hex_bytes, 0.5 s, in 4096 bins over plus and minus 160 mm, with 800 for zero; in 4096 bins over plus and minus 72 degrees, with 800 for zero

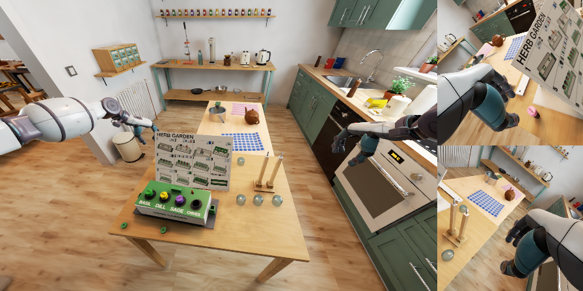R 464 370 381, 0 100 0, -6 0 100, 45, tips 21 25 153, 34 90 155, 9 91 155. L -404 525 667, -1 100 -1, -77 -1 -64, 38, tips 22 -29 153, 34 -87 155, 9 -87 155. Base. Camera 713, 0 65 76, 100 0 0

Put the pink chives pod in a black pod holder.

8008008008008008009E88008008008008008008008008008CA790B488037FA70DAF0800800800800800800800800800800800800
